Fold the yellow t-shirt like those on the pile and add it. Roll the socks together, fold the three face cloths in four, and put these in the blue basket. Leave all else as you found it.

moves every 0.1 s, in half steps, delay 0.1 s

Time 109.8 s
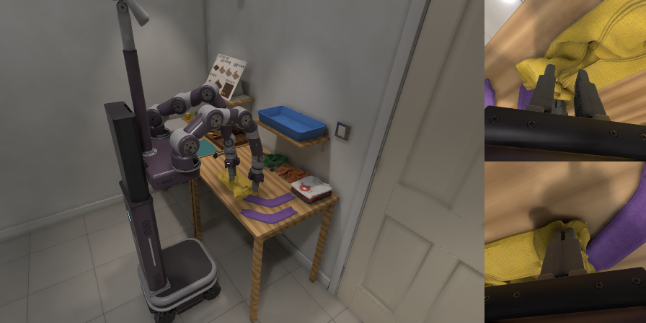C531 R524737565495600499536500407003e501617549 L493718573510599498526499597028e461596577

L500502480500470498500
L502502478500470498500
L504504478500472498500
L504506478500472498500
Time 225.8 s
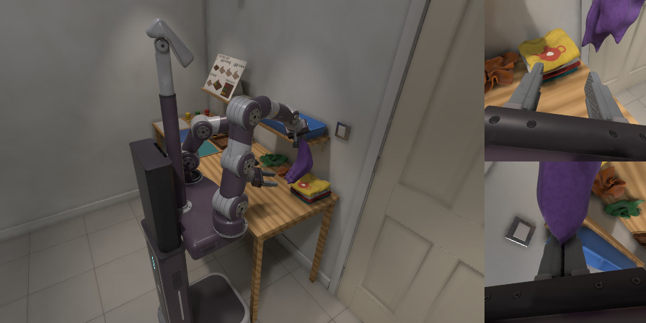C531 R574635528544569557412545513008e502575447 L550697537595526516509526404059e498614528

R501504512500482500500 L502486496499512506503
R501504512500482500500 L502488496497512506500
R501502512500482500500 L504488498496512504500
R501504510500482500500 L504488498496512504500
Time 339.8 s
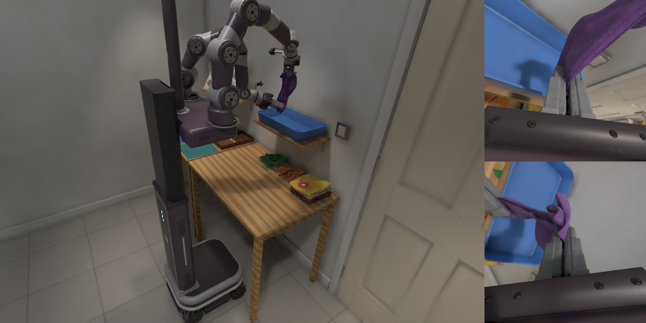C531 R563578599516574565518433572007e502507523 L558618596590537522541442429007e488530584

R492498501 L500498500473496487500
R492500501 L500496500471498487500
R492498501498500500500 L500496500471498487500
R492498501 L500496500473498487500
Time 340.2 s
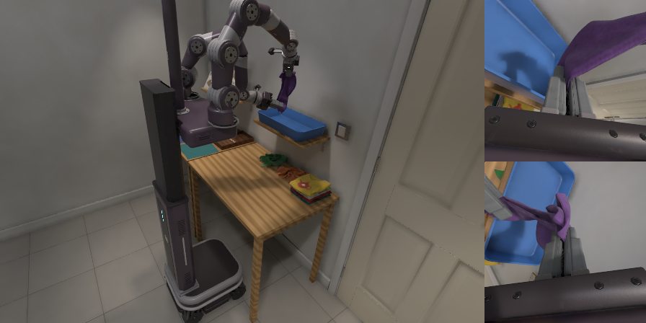C531 R562578599516575564518434573007e502507523 L558618596593532517536424445007e489532587

R492500503 L500498500470498485500
L502496500470500485500
R494500501498500500500 L502496500471502487500
R492500501 L500498498469502487500
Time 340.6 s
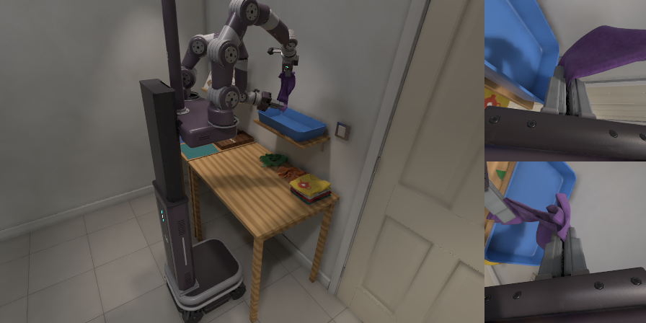C531 R562578599516576563518435573007e502507524 L559618596596525511528411464007e491535589

R492500503498498500500 L500496500469502487500
L502496500469502489500
R494498501498500502500 L500496500469502489500
R494500501 L500496500469504489500
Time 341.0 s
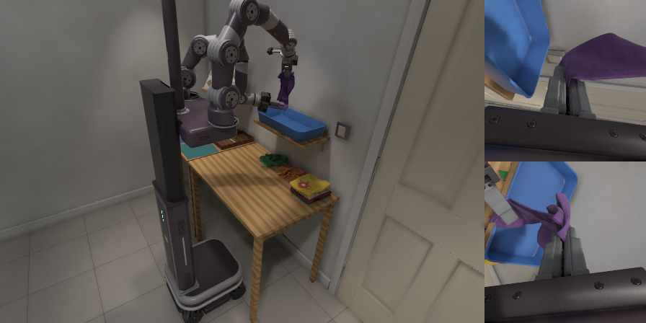C531 R561579600515577562518436575007e502507524 L560617596598519504519403486007e492539593

R496500502498500500500 L500496500467504491500
R496502502498498500500 L500498500467504491500
R496502502498498500500 L500498498469504491500
R498502502498500500500 L500498500469502493500
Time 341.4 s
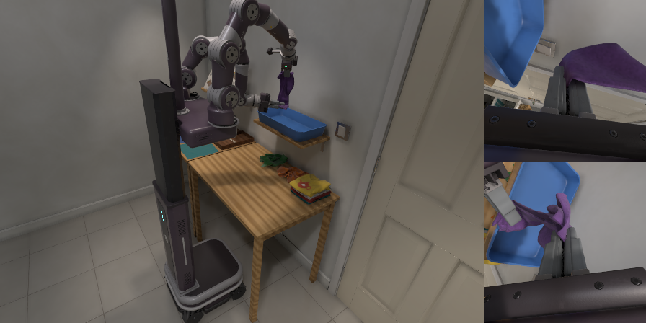C531 R560579600514578561518437576007e502507525 L560617596599512497512401510007e494542596

R498502502498500500500 L500496500467502495500
R498502502498500500500 L500496498468504497500
R498502502496500500500 L500498500468504497500
R498504502496498500500 L500498500466502497500
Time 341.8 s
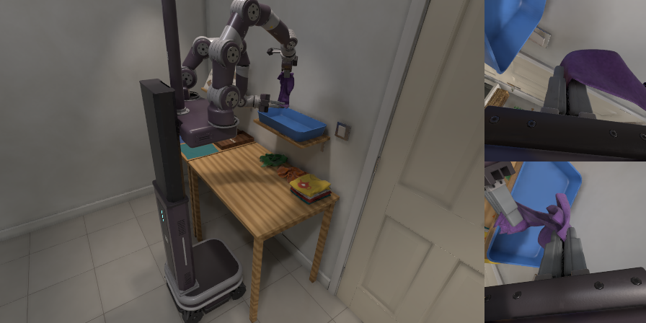C531 R561580601514579560518439577007e503507526 L561617596599508493510406534007e495544599

R498506502 L498498498466500499500
R498506502498500500500 L498498500468500501500
R498506500496500500500 L498498498466500501500
R498506500496498500500 L498498498456498502500
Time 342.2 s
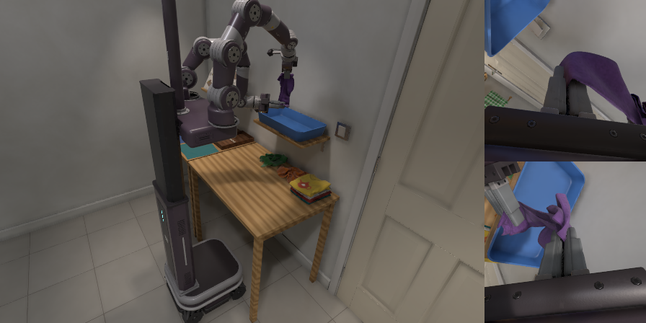C531 R561582602513580558517441579007e504508527 L561617597599505491510418557007e495546600

R498510502496498500500 L496498500446498505500
R498512502494498501500 L496498500440498506500
R496512500494498501500 L498498500436496506500
R496512498494498501500 L498500498436496506500
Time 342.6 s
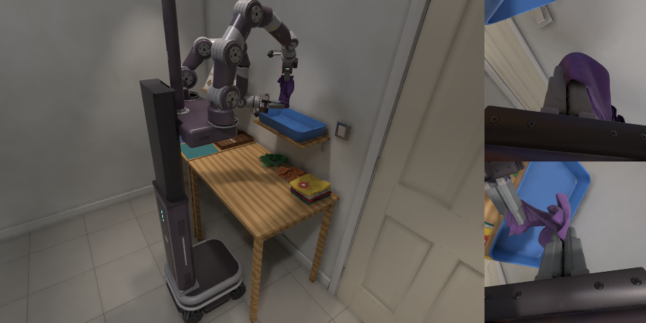C531 R561585602512583555516444581007e506509529 L561617597599505490511449585007e495546601

R496510498494498501500 L498498498438496504500
R498508498494498503500 L498498498440496504500
R498508498494498503500 L498498500444498506500
R498506500496498500500 L498498500454498505500
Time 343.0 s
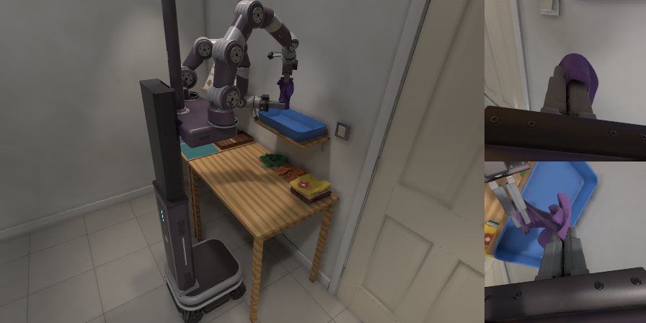C531 R561587602510585551515448584007e507510530 L561617596599505491510493599007e496546600

R498504500 L498498500466498503500
R496502498498500500500 L496498498482498502500
hold
hold
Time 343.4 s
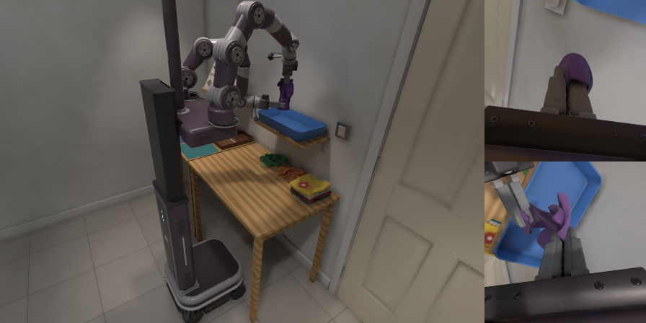C531 R561588602509586550515449585007e508510531 L561617597599506491508514599007e496546600

hold
hold
R500498500 L498498500488500499500
R500498498498498500500 L498498500474500501500
R498502498496496500500 L498498498462498504500
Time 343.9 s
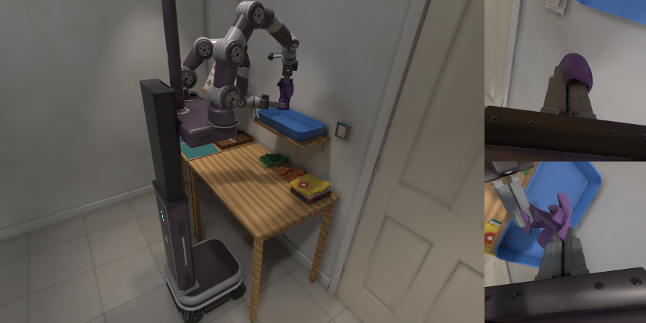C531 R561588602509586550515449585007e508510531 L561617597599505491508517598007e496546601

R498508498494498501500 L498498498450496505500
R498512500494498501500 L498498498440496506500
R496512500494498501500 L498500500434498507500
R496514498494498503500 L498498500430496505500
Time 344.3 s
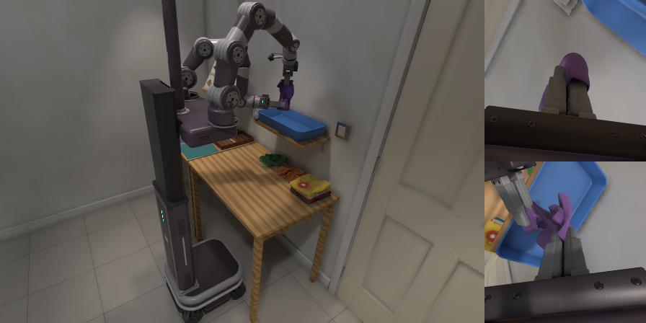C531 R561590602508588547513453587007e509511533 L561616596599505491505551586007e496546600

R498514498494498503500 L496498500428496505500
R498512498494496501500 L496498498426496505500
R496512500494496501500 L498498498426496507500
R496512500494498501500 L498498498428496507500
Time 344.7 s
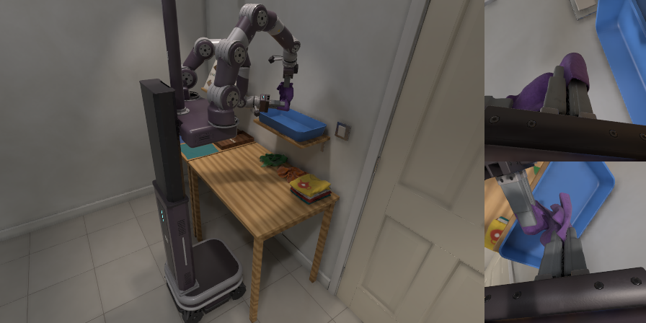C531 R561594602506590543512457590007e511512535 L561616597599505491500588547007e496546601

R498510498494498501500 L498500500428496505500
R498510498494498501500 L498500500426496505500
R498510500494498501500 L498498500428496507500
R498510500 L496498498428496507500
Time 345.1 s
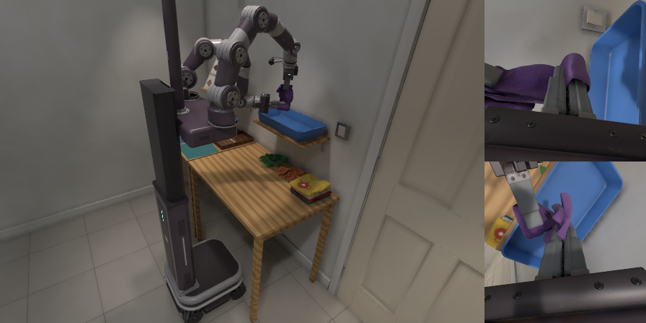C531 R561597602504592539510461592007e513514537 L561617597599505490495600493007e497546601

R496512498496500500500 L496498498426496505500
R496512498496500500500 L498498498426496505500
R498512498496498500500 L498498500428496507500
R498514498 L498498500430496507500
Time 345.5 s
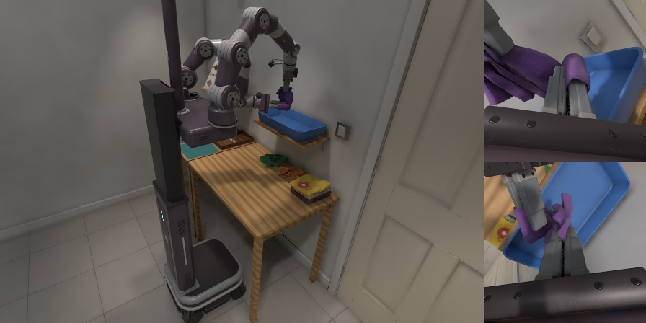C531 R561600602504593536510464593007e514515539 L561616596599505490490581442007e497546601

R498514498 L498498498432496505500
R498510498 L498500498440496504500
R498508498498500500500 L498500498452498505500
R496506498 L498498498464498504500
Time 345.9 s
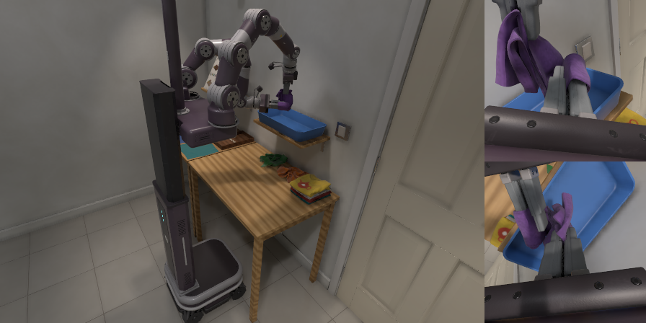C531 R561603602503594535509465593007e515516540 L561617597599505491489542410007e497546601

R496502498 L496498500474498503500
R498500498
L498498498496500500500
hold
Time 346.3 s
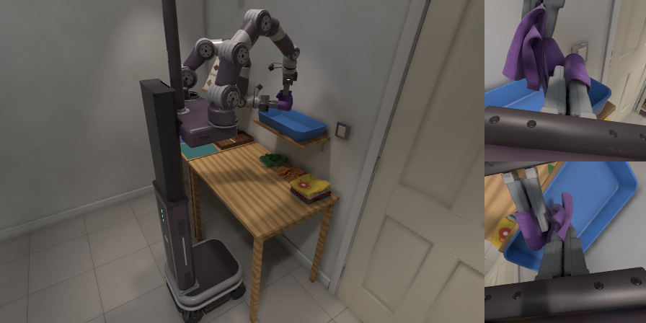C531 R561604602503594534509466594007e515517540 L561617597599505490490523403007e497546601

hold
hold
R496498496500498500500
R497498494
R499498488500494500500
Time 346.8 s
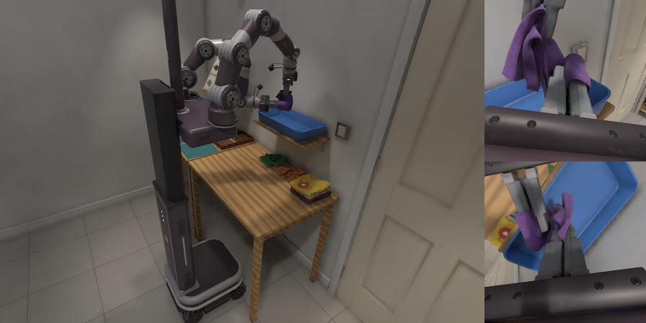C531 R561604602503594534508466594007e515517540 L561617596599505490489522403007e497546601

R498498484500492498500
R498498484500492498500
R498498484500492500500
R501498486500492500500
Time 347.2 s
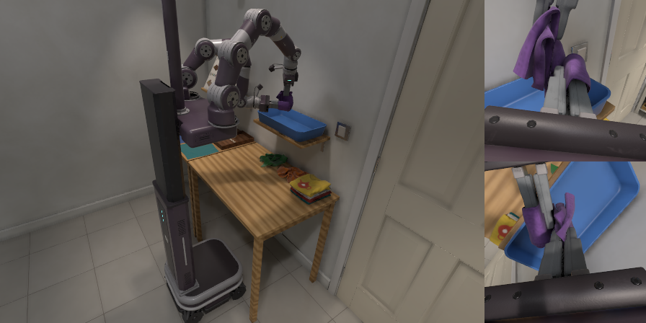C531 R561604599502594534504466594007e515516539 L561616596599505490489523403007e497546601

R501500488500492500500
R501502488498492500500
R499504488498492500500
R499504488500492500500
